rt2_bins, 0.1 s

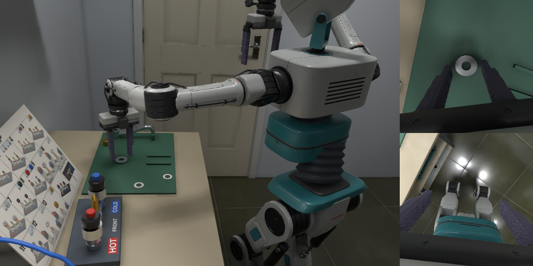R 302 40 362, 0 0 -100, 0 -100 0, 128. L 371 571 39, 0 0 -100, 6 -100 0, 55. Base. Camera -692 910 685, 76 -48 -45, -51 -86 6

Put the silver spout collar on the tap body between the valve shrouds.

0 128 128 128 128 128 128 0 128 128 123 128 128 128 146 128 128 128
